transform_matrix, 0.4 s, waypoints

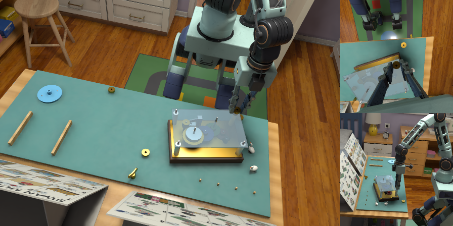R 396 120 133, 0 0 -100, -21 98 0, 24. Base. Camera 980 -31 772, -61 -7 -79, -22 97 9
matrix: -0.977 -0.211 0.002 0.396 -0.211 0.977 -0.004 0.120 -0.001 -0.004 -1.000 0.133; gripper: 0.024
base: 0.000 0.000 0.000

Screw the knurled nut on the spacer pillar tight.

matrix: -0.850 0.527 -0.001 0.396 0.527 0.850 -0.004 0.120 -0.001 -0.003 -1.000 0.133; gripper: 0.000
